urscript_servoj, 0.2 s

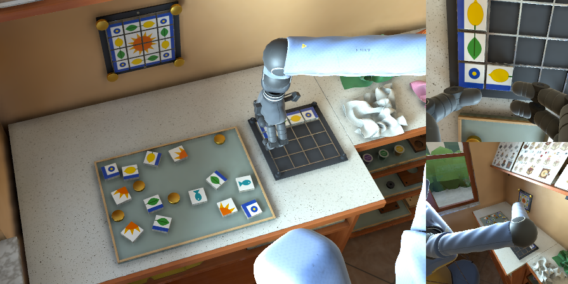R joints 118 37 -125 106 -67 15 -26, 766 -241 39, 2 1 -100, -100 -2 -2, 42, tips 0 -34 159, 15 31 160, -15 31 161. Torso joints 552. Base. Camera -117 233 1358, 55 -19 -81, -31 -95 1
servoj([2.0620, 0.6529, -2.1733, 1.8486, -1.1767, 0.2701, -0.4495])
rq_move(185)
set_thumb([0.000, -0.034, 0.159])
set_index([0.015, 0.031, 0.160])
set_middle([-0.015, 0.031, 0.161])
set_torso([0.552])
set_base([0.000, 0.000, 0.0000])

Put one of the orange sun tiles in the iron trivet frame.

servoj([2.0547, 0.5864, -2.1350, 1.8287, -1.1946, 0.2947, -0.4164])
rq_move(179)
set_thumb([0.000, -0.035, 0.159])
set_index([0.015, 0.033, 0.160])
set_middle([-0.015, 0.033, 0.160])
set_base([0.000, 0.000, -0.0003])
